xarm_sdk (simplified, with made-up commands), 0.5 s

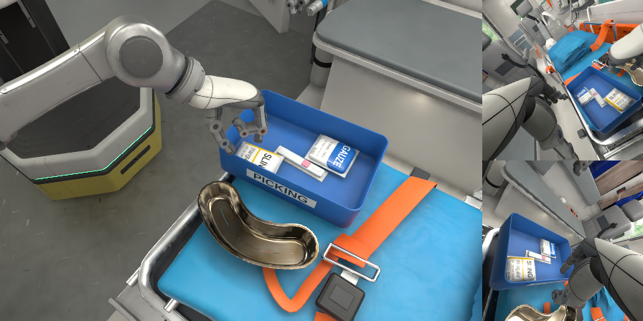R 753 -21 598, 30 -11 -95, 53 84 7, 21, tips 14 25 134, 17 76 135, 7 47 80, -10 44 71. L 651 199 719, 0 0 -100, -100 0 0, 104, tips 9 10 133, 25 -112 135, 6 -113 135, -11 -113 131. Camera 959 -301 1055, -34 44 -83, 81 58 -2
right.set_servo_cartesian([753.5, -21.5, 597.6, 175.6, 18.3, 146.4])
right.set_gripper_position(170)
right.move_thumb(14.3, 24.5, 133.9)
right.move_index(16.8, 76.2, 135.3)
right.move_middle(6.7, 46.6, 80.3)
right.move_ring(-10.4, 43.7, 71.1)
left.set_servo_cartesian([650.6, 198.6, 718.9, 179.9, 0.0, -90.0])
left.set_gripper_position(850)
left.move_thumb(8.8, 10.0, 133.1)
left.move_index(24.9, -112.5, 134.8)
left.move_middle(6.5, -112.6, 135.3)
left.move_ring(-11.3, -113.3, 131.3)

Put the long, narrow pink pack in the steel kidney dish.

right.set_servo_cartesian([787.5, 49.5, 560.5, 177.7, 24.6, 166.6])
right.set_gripper_position(196)
right.move_thumb(13.7, 22.8, 134.1)
right.move_index(16.2, 78.9, 135.2)
right.move_middle(6.6, 46.4, 80.3)
right.move_ring(-10.2, 43.7, 71.2)
left.set_servo_cartesian([650.6, 198.8, 718.8, 179.9, 0.0, -90.0])
